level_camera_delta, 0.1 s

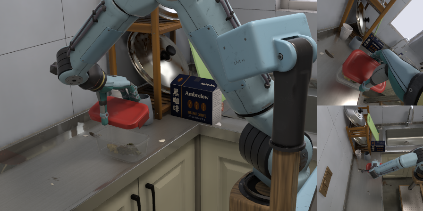R -130 434 1167, 16 96 23, 54 -28 79, 94, tips 15 -10 124, 21 98 125, 4 99 125, -12 99 122, -27 92 108. Camera 582, -1 34 94, 100 3 0

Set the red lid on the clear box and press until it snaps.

R500500500500500500485t500529504i500483502m500489500r500497501l500500500
